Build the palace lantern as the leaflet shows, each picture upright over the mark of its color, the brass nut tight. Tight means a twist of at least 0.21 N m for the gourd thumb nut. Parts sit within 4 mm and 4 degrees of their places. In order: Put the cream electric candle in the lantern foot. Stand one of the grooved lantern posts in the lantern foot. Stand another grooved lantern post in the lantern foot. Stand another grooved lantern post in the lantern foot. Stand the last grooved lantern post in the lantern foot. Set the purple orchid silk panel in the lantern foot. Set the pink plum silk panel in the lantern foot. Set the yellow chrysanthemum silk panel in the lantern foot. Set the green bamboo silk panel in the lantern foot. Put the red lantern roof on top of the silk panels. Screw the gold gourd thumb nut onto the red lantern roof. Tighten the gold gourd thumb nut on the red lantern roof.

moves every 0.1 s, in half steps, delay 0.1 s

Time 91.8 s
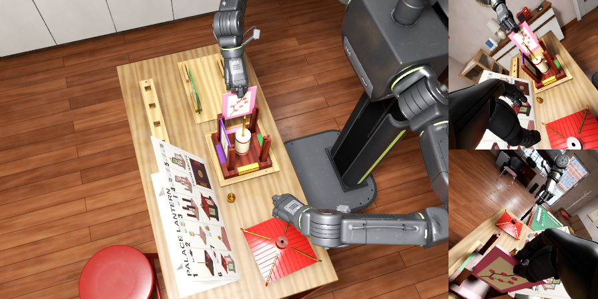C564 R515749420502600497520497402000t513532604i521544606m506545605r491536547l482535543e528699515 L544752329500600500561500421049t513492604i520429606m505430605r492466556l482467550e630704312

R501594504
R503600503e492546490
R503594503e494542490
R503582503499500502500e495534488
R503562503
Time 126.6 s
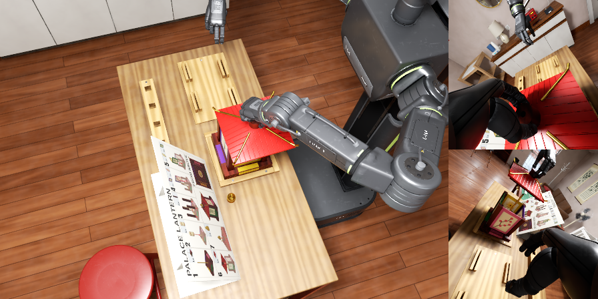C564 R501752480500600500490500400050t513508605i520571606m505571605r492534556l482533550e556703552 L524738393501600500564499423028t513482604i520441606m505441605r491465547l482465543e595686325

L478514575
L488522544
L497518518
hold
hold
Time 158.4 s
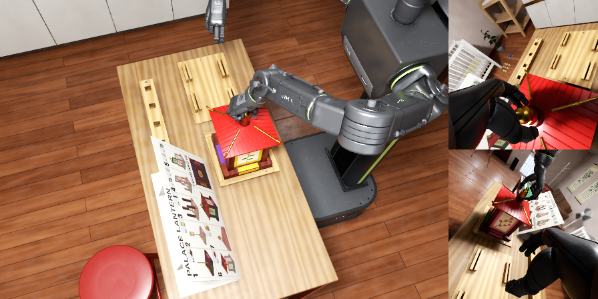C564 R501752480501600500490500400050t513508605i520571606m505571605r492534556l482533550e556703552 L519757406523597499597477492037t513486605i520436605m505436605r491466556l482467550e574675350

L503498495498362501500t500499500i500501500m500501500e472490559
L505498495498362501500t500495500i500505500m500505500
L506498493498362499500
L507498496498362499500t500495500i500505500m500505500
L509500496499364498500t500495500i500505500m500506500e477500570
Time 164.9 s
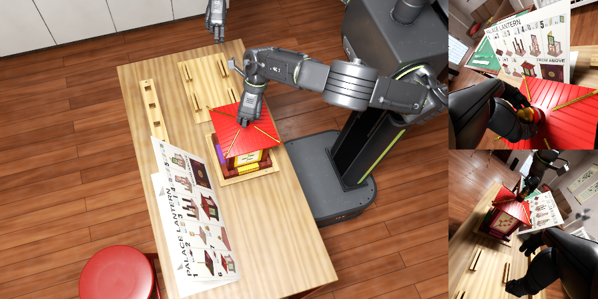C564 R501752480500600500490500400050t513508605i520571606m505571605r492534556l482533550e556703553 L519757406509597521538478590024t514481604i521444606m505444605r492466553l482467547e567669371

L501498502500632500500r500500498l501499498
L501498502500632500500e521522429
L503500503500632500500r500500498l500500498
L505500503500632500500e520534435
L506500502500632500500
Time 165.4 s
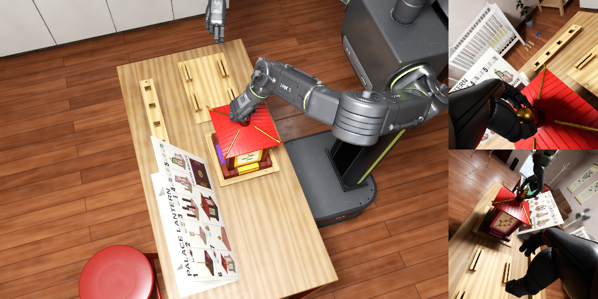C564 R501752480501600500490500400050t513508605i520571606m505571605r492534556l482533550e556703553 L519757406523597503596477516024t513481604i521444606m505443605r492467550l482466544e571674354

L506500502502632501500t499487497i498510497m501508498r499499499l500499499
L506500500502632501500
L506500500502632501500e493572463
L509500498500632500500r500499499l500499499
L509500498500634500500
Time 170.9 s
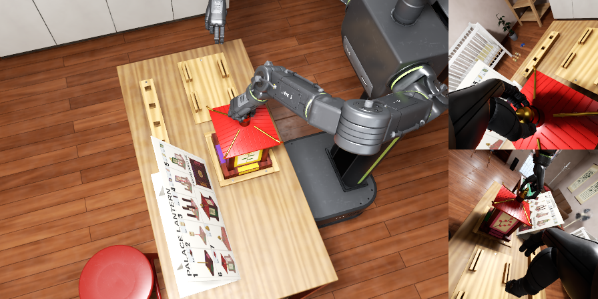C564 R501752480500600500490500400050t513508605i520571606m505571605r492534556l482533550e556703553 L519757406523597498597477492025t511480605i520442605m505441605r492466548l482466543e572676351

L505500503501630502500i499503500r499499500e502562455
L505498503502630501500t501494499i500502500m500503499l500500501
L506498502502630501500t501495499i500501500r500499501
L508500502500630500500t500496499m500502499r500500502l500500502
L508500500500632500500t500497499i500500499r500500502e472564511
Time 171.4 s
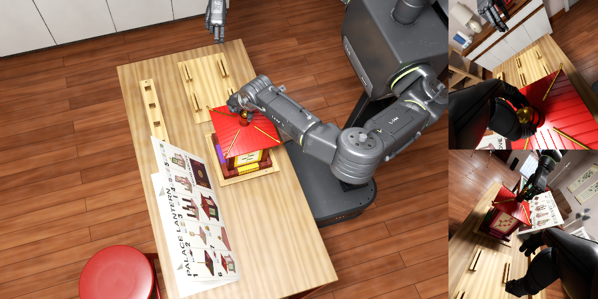C564 R501752480500600500490500400050t513508605i520571606m505571605r492534556l482533550e556703553 L519757406511597480545477414026t513480605i520441605m505442605r491465548l482466544e572690341

L508500500500632500500t499497499r500501503l501501502e466550528
L508500500502632501500t499495499i500502500e464528540
L509500498502632501500t499491498i500504500m500505499r500500501e462490558
L507500498500630500500t499487497i500505499m500506498r500499499l500500499e464460571
L505498497499612502500t499494499i500501499m500502499r500500499l500500499e471448571
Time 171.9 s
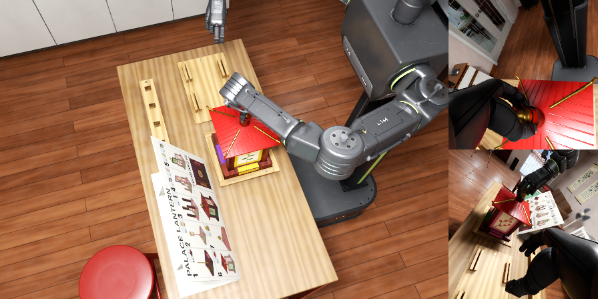C564 R501752480500600500490500400050t513508605i520571606m505571605r492534556l482533550e556703553 L519757406488598482450478416025t514480605i520442605m505443605r491466551l482467546e566699347

L504498499498584501500t499501500i500498500m500499500r500501500l500499500e480456559
L502498499498550501500t498502500i500497500m500498500r500500501l500500501
L502498499498524501500t497502500i500497500m500497500
Lt499502500i500497500m500496500
Lt499503500i500497500m500496500
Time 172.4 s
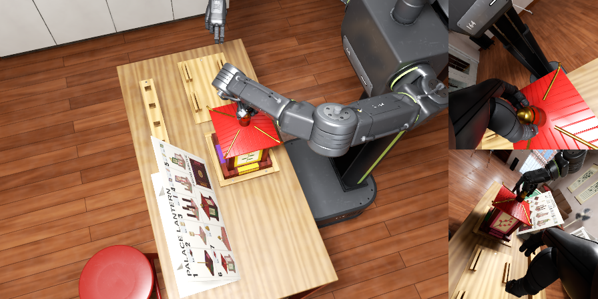C564 R501752480500600500490500400050t513508605i520571606m505571605r492534556l482533550e556703553 L519757407481597489416478451030t513483605i520439605m505440605r492465551l482466546e562691357

L503500497500500500500i500499500m500497500
Li500499501r500500502l500500501
hold
L502498499501478498500i500499501m500499501l500500501e502494499
L502500499501446496500i500499500r500500502l500500501
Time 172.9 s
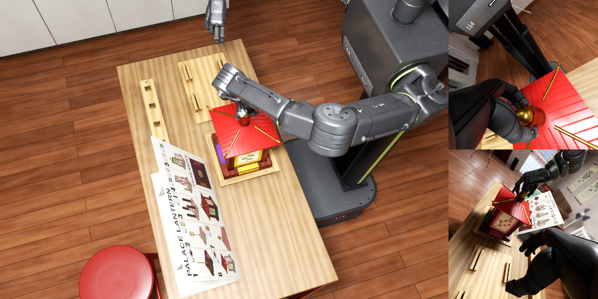C564 R501752480500600500490500400050t513508605i520571606m505571605r492534556l482533550e556703553 L519757407481598489416478450036t513486605i520437606m505437605r492465553l481466547e562691357

L501500498503416497500l500500501e517488474
L501500498505396495500l501500501
L499498498507384496500r500501501l501500501e535494447
L501498498509380498500e538498442
L501498496510380501500l500500501
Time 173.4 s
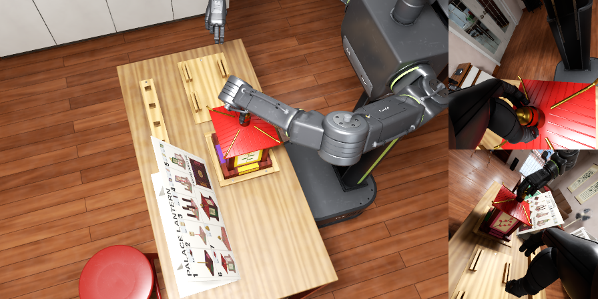C564 R501752480501600500490500400050t513508605i520571606m505571605r492534556l482533550e556703553 L519758406495598482469482407037t513486605i520436606m505436606r492466555l482467549e566689351

L501498496510380503500
L501500496512380503500e541452480
L501498496511384505500l500501501e534444497
L502498499509394506500e525428523
L504498501507408506500
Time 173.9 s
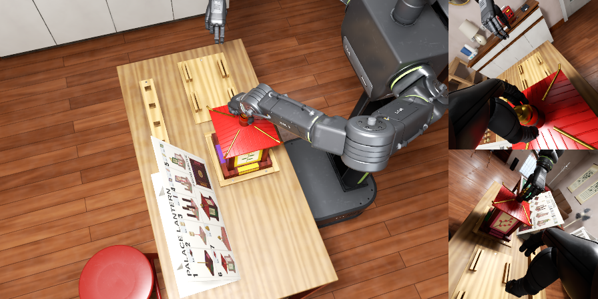C564 R501752480501600500490500400050t513508605i520571606m505571605r492534556l482533550e556703553 L519758406506599490557488418037t513486605i520436606m505436606r492466555l482467550e575680343

L504498501505420505500e510394602
L507498498503422505500e506426585
L507498498503418505500e498486522
L503498497502410507500e484538473
L499498496501398511500e467564468
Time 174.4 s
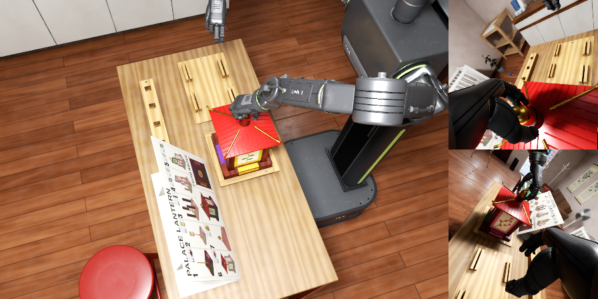C564 R501752481500600499490500400050t513508605i520571606m505571605r492534556l482533550e556703553 L520758407507600497595492469037t513486605i520436606m505436606r492466555l482468550e578664357

L499498496501390513500t500498500i500502500m500502500
L502498499499400510500t500494500i500506500m500506500
L503498503498418508500
L503498503497448503500t500495500i500506500m500506500
Lt500498500i500506500m500506500
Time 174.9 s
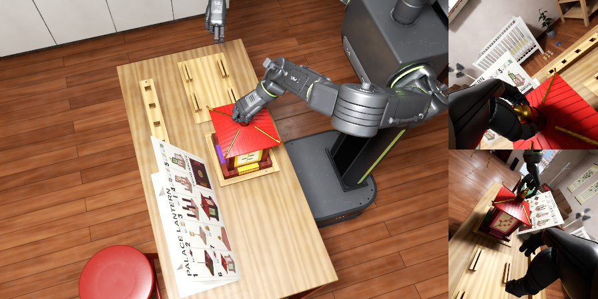C564 R501752480500600500490500400050t513508605i520571606m505571605r492534556l482533550e556703552 L519758406500600501591499541027t513481605i520441606m505441606r492466555l482468550e571672358

Lt500497499i500502499m500502499
Lt501486496i499506498m500506497r500500498l501499498
L505500497500500500500t502475492i498511497m500510495
Lt502473490i498513496m500512495r500500497l501500498
Lt501480494i499510497m500509497l500500498
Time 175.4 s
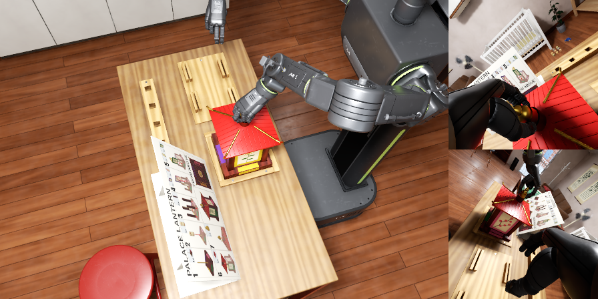C564 R501752480500600500490500400050t513508605i520571606m505571605r492534556l482533550e556703553 L519758406500600500589500546023t513479604i520443605m505444605r492466554l482467549e569672361

L502498499500502500500t501481494r500500498
Lr500500498l500500498
L502498499500504500500m500508497r500500498e501496502
L502498499500516500500r500500498l501499498e506496491
L504498499500534500500r500500498
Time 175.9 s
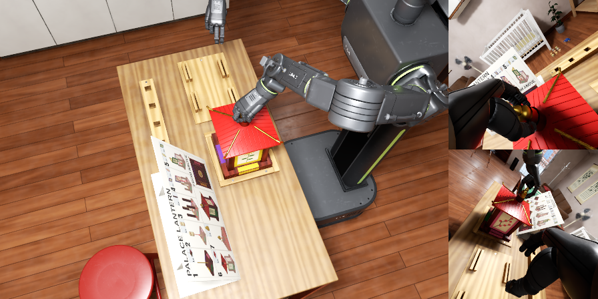C564 R501752480500600500490500400050t513508605i520571606m505571605r492534556l482533550e556703552 L519758406500600500589500545023t513479604i521443605m505444605r492467551l482467546e570672361

L502498499502552501500t501478493i498511497m500510496r500499498l500499498
L502498499502564501500t501476491i498513496m500511495
L502498499502570501500t500473490i498514496m500512495l500500498e524528434
L504498499499572502500r500499499l500499499
L504498501499566502500t498474490e521530444
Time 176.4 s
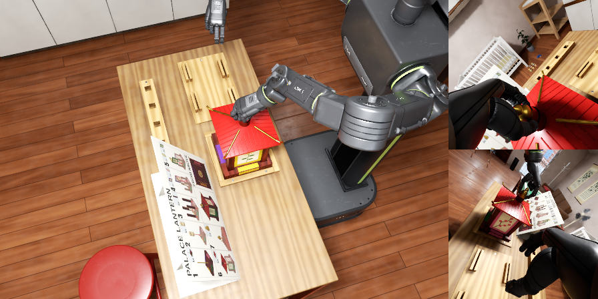C564 R501752480500600500490500400050t513508605i520571606m505571605r492534556l482533550e556703552 L519758406501600500600499503022t517478604i520443605m505444605r492466548l482466543e574673351

L504498501500554500500t498478492i498513496m500509496e516532455
L504498501502536501500t497491498i499506499m500504499
L504498501502522501500t498501500i501500500m501500500r500501501l500501500
Lt497502500i500499500m500499500
Lt497502500i500498500m500498500
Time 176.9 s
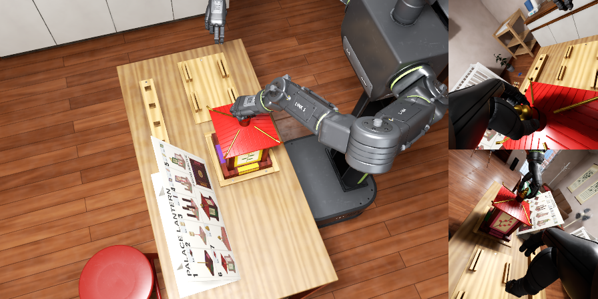C564 R501752480500600500490500400050t513508605i520571606m505571605r492534556l482533550e556703553 L519758406500600500596500471024t519479604i521442606m505443605r492466548l482465543e577679342

Lt498502500i500498500m500498500
Lt499505500i500496500m500496500
Lt498506500i500496500m501494500r500500502l501501502
Lt497504500r500499504l501501504
Lt496498500i500504500m500502500r500500506l500501507
Lt497494500i500506500m500505500
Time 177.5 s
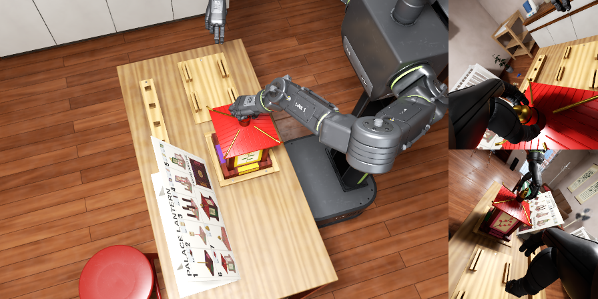C564 R501752480500600500490500400050t513508605i520571606m505571605r492534556l482533550e556703553 L519758406500600500595500470036t516485604i520437606m505436605r492466551l482467545e578679342

L502500499500502500500i500507500m500505500l500500503
L502500499500504500500t499495500i500507500m500505500
L502500499500504500500t500496500i500502499m500505500
L502498499500504500500t500498500i499504499m500501500
Lt501485496i498510497m500506497r500500499l500500499
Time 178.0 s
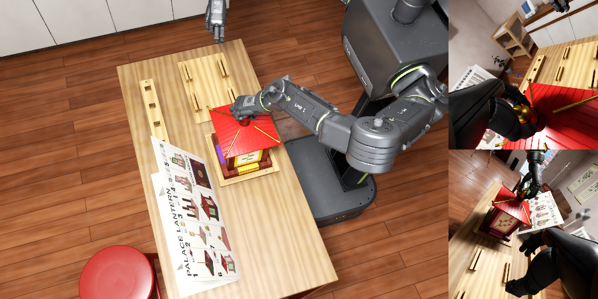C564 R501752480500600500490500400050t513508605i520571606m505571605r492534556l482533550e556703553 L519758406500600500595500469025t513480605i521443606m505442606r492466555l482467550e578679342

L505498497500502500500t502474491i498516496m499512495r500500497l500500498
L505500497500504500500t503472490i498516495m499512495l501500498
Lt502472489i497518494m500513495l501500498
L502498499500504500500t502472489m500514495r500500498l501500498
Lt502471488i497519493m500515494r499500498l500500498
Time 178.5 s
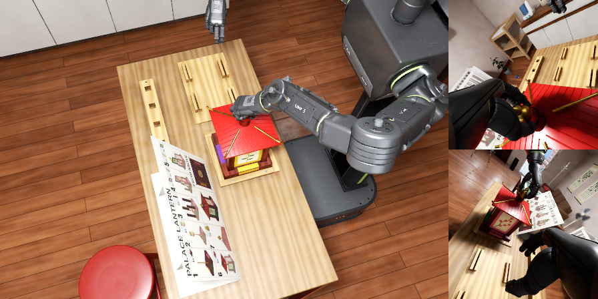C564 R501752480500600500490500400050t513508605i520571606m505571605r492534556l482533550e556703553 L519758406500600500594500466022t513478604i521444606m505443605r492466552l483467548e578679342

L502498499500504500500t502469487i497520493r499500498l500500498
L502498499500516500500r500500498l500500498e502508492
L502500499500530500500r500499498e505518483
L505500497500544500500
L505500497500550500500i497519493r500499498l500499498e507532475
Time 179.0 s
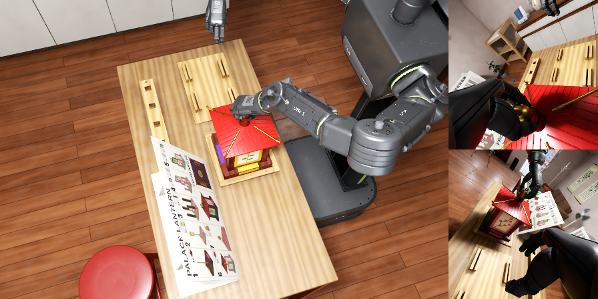C564 R501752480500600500490500400050t513508605i520571606m505571605r492534556l482533550e556703553 L519758406501600500591499458022t515478605i521444606m504444605r492466549l482467545e578680340

L504498499501550502500
L504498499502546501500
L506498500502540501500t496469487m501512495r500499499l500499499
L506498502500536500500t493470487
L506498502500532500500
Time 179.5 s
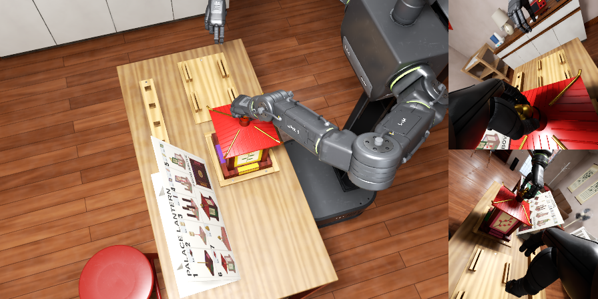C564 R501752480501600500490500400050t513508605i520571606m505571605r492534556l482533550e556703553 L519758406500600500570500429021t520478604i520443606m504445605r492465547l482466543e580686336

L506498500500530500500
L506498500500526500500t491470487
L506498500500524500500t491474489i498518494m500510495
L506498500500520500500t495489497i499508498m500504498
L506498500500514500500t500501500i500499500m500499500
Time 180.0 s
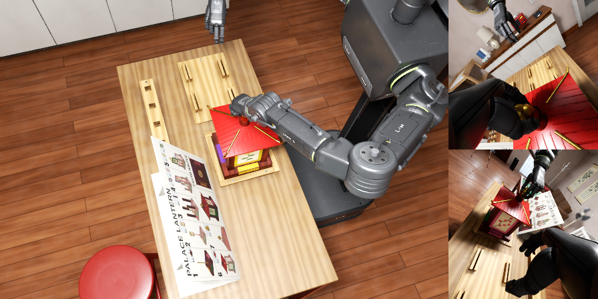C564 R501752480501600500490500400050t513508605i520571606m505571605r492534556l482533550e556703553 L519758406500600500554500416021t520478604i520443606m505445605r492464547l482465543e579692334

hold
L506500500t499502500i500499500m500498500
Lt499502500i500499500m500498500
Lt499504500i500496500m500496500
Lt496506500i500494499m501492500r500502502l500501501
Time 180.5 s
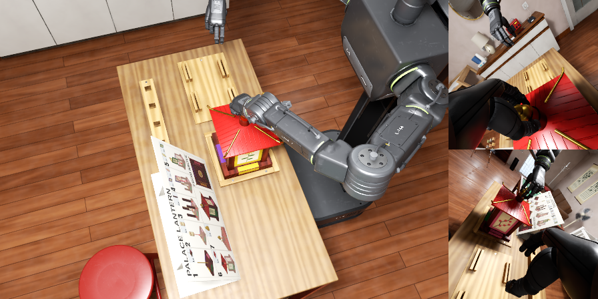C564 R501752480500600500490500400050t513508605i520571606m505571605r492534556l482533550e556703553 L519758406500600500549500413026t520480604i520440606m504442605r492464547l482465543e579694333

Lt495505500i500496499m501492500r500501505l500502504
Lt495503500m501497500r500501504l500501503
Lt496498500i500502500m500502500r500500507l501501506
L502498499500502500500t497495500i500505500m500505500
L504498501t498495500i500505500m500505500
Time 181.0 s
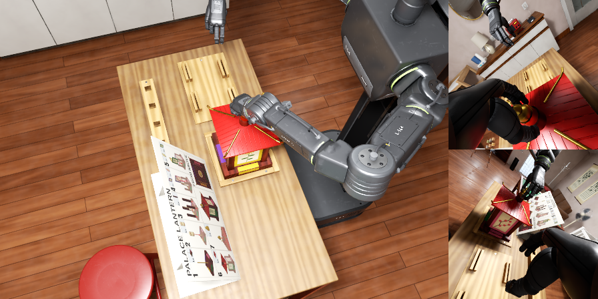C564 R501752480500600500490500400050t513508605i520571606m505571605r492534556l482533550e556703553 L519758406500600500549500413037t514485604i520436605m505436605r492466552l482467547e579694333

L504498501500504500500t499496500i500505500m500505500l500500501
Lt500496500i500505500m500505500
L504500499500504500500i500505500m500505500
Li499502499m500502499
L502500499502504501500t501485496i499507498m500507497r500500498l500500499
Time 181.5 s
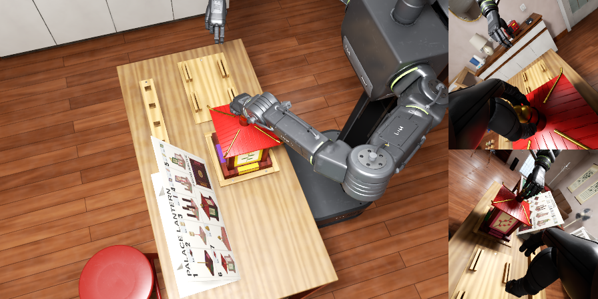C564 R501752480500600500490500400050t513508605i520571606m505571605r492534556l482533550e556703553 L519758406500600500547500412025t513480605i520442606m505442606r492466556l482467550e578695333

Lt503473490i498513496m500512495l501500498
L503498497500504500500t504469487i498515495m500514494r500500497
Lt503469487i498516495m499515494l501500498
L504498499500504500500i498517495m499516494r500500498l500500498
L504498499500504500500r499500498l500500498
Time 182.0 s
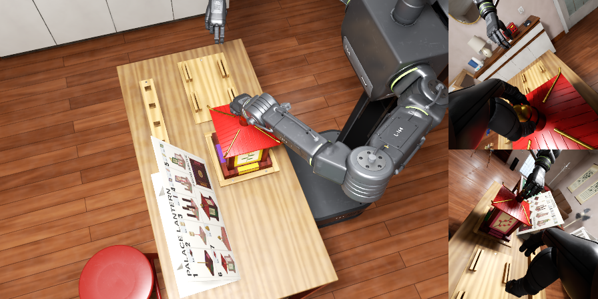C564 R501752480500600500490500400050t513508605i520571606m505571605r492534556l482533550e556703553 L519758406500600500544500410022t513477604i520443605m505443605r492466553l483467548e578696333

L502498499500514500500r499500498l500500498
L502498499500530500500
L504498499500544500500r500500498l500500498e483530508
L504498499500550500500
L506498500500550500500
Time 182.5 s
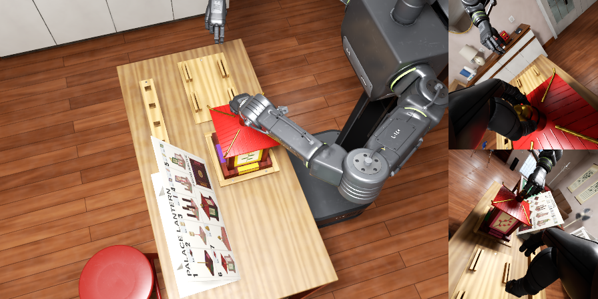C564 R501752480500600500490500400050t513508605i520571606m505571605r492534556l482533550e556703553 L519758406500600500530500405021t516477604i521443606m505444605r491466550l482467545e577700333

L506498500500546500500t497470487m500513494r500499498l500499499
L508498500500540500500
L509498498500536500500t492470487i498518494
L509498498500532500500
L506498500500530500500t490471487r500499499l500499499e480506521
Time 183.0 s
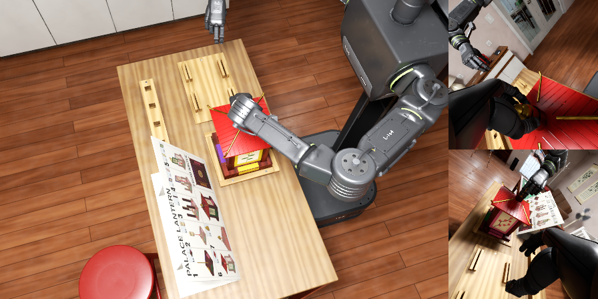C564 R501752480501600500490500400050t513508605i520571606m505571605r492534556l482533550e556703553 L519758406500600500497500400020t521476604i520442606m503446605r492465548l482466543e573705336

L506498500500528500500t489472487
L507498498500526500500t492475490i498516495m502510496
L509498498498520499500t496490497i499507498m501504498
L509498498498514499500t500501500i500499500m500499500r500501501l500501501
Lt498502500
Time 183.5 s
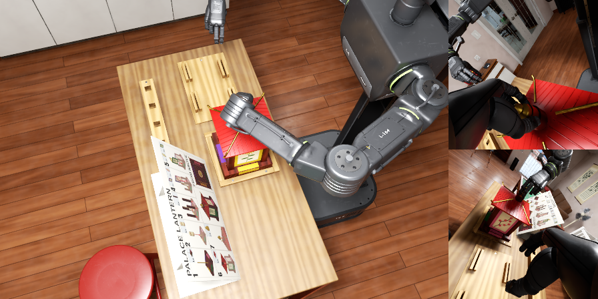C564 R501752480501600500490500400050t513508605i520571606m505571605r492534556l482533550e556703553 L519758406500600500478500402019t523476604i520441606m502446605r492464547l482465543e570706339

Lt499502500i500498500m500498500
Lt499502500i500497500m500499500
Lt499505500i500495500m500497500
Lt495507501i500495500m501493500r500500503l501501503
Lt494506501i500497500m502492500r500501503
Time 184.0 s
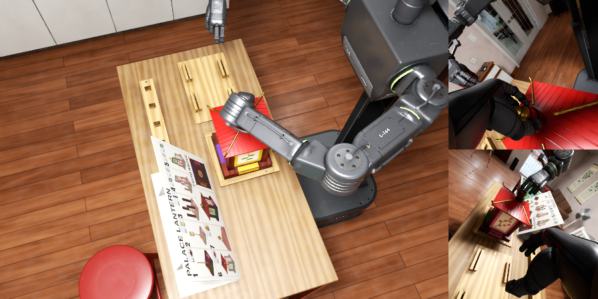C564 R501752480500600500490500400050t513508605i520571606m505571605r492534556l482533550e556703553 L519758406500600500475500403027t522480604i520438606m502442605r492465548l481466543e570706340

L502498499t494502501i500501500m503497500l500499504
L502482499t496506500i500496500m502495500r500500502l500500503
L502462499t497511500i500490500m501490500r500500502l500500503
L512442493500498500500t498515500i500485500m500485500
L524432481500494500500t499517500i500483500m500483500r500500502e522464481
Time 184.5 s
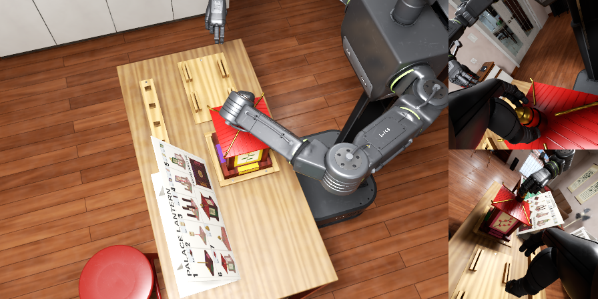C564 R501752480500600500490500400050t513508605i520571606m505571605r492534556l482533550e556703553 L519755406500600500475500403046t514490605i520431606m505431605r492466552l482467549e570705340

L546440459500484500500t499516498i499485498m500484500e550466453
L565456435500472500500r500500502e579474430
L573474422502464499500e598488421
L571482420502460499500e605494427
L564486422501458498500e604500437
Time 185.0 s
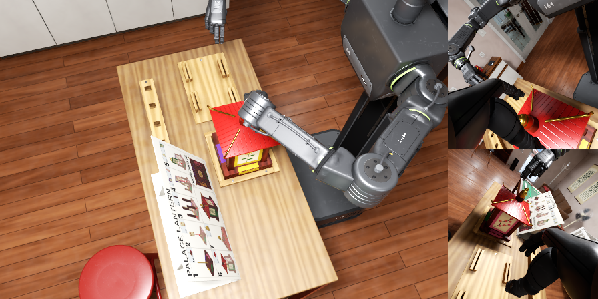C564 R501752480501600500490500400050t513508605i520571606m505571605r492534556l482533550e556703553 L529744397500600500490500401081t512510603i519414605m505410605r492466555l482467550e583699329

L558488424501458498500e603502447
L556492422501458498500
L557492420501458498500
L556492416500460500500
L556494416500464500500
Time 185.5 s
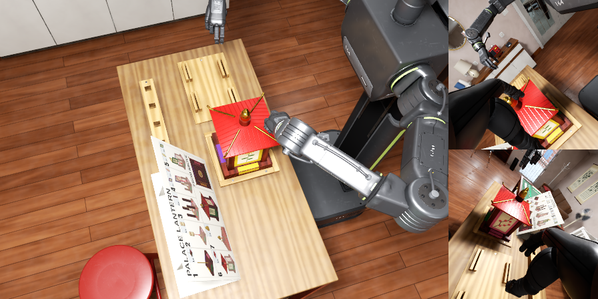C564 R501752480501600500490500400050t513508605i520571606m505571605r492534556l482533550e556703553 L542741379500600501523501403081t512511603i519414605m505410605r492466555l482467550e608700316

L549496426499472498500
L538498442499480498500
L524498465
hold
hold
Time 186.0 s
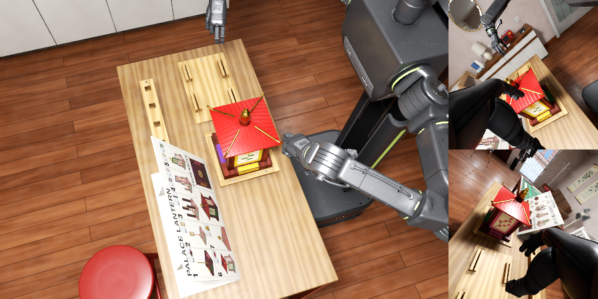C564 R501752480500600500490500400050t513508605i520571606m505571605r492534555l482533550e556703552 L552740364500600501542501409081t512511603i519414605m505410605r492466555l482467550e627705312

L502500501500498500500
hold
hold
hold
hold
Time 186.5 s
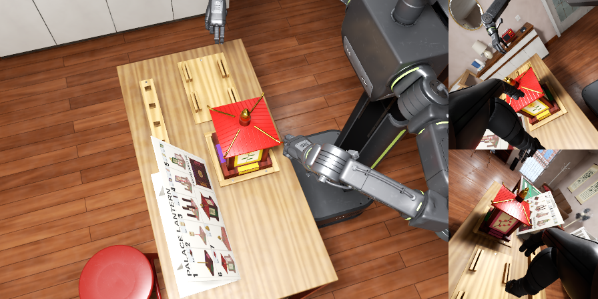C564 R501752480500600500490500400050t513508605i520571606m505571605r492534556l482533550e556703552 L552740363500600501543501410081t512511603i519414605m505410605r492466555l482467550e628705312

hold
hold
hold
hold
hold
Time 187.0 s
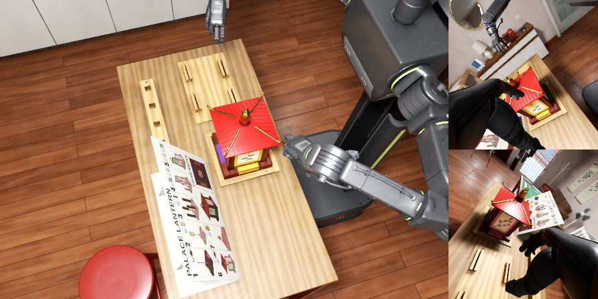C564 R501752480500600500490500400050t513508605i520571606m505571605r492534556l482533550e556703552 L552740363500600501543500410081t512511603i519414605m505410605r492466555l482467550e628705312

hold
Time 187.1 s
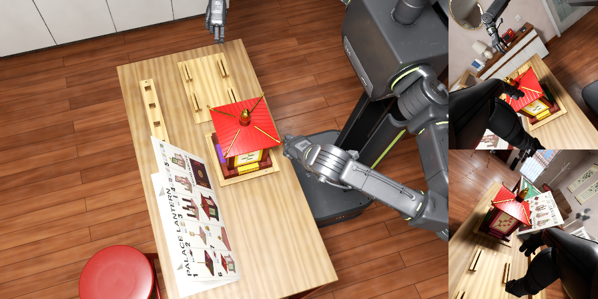C564 R501752480500600500490500400050t513508605i520571606m505571605r492534556l482533550e556703552 L552740363500600501543500410081t512511603i519414605m505410605r492466555l482467550e628705312

hold
hold
hold
hold
hold
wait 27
done
